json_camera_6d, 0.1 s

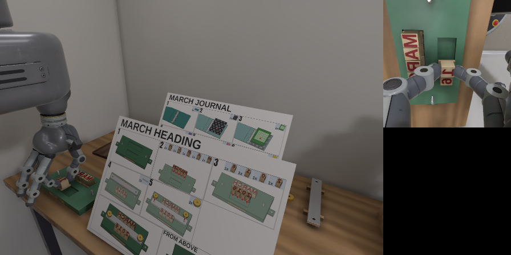R -389 154 628, -7 94 33, -52 24 -82, 15, tips 0 -20 175, 30 97 176, 0 18 177, -30 94 176. Base. Camera 1265, 2 -91 -42
{"arm": {"position": [-0.389, 0.154, 0.628], "rotation": [0.851, 0.232, -0.471, -0.520, 0.245, -0.819], "gripper": 0.015, "thumb": [0.000, -0.020, 0.175], "index": [0.030, 0.097, 0.176], "middle": [0.000, 0.018, 0.177], "ring": [-0.030, 0.094, 0.176]}, "base": [0.000, 0.000, 0.000]}

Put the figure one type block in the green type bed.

{"arm": {"position": [-0.390, 0.157, 0.631], "rotation": [0.856, 0.222, -0.467, -0.513, 0.260, -0.818], "gripper": 0.000, "thumb": [0.000, -0.012, 0.172], "index": [0.030, 0.098, 0.176], "middle": [0.000, 0.006, 0.172], "ring": [-0.030, 0.094, 0.176]}, "base": [0.000, 0.000, 0.000]}
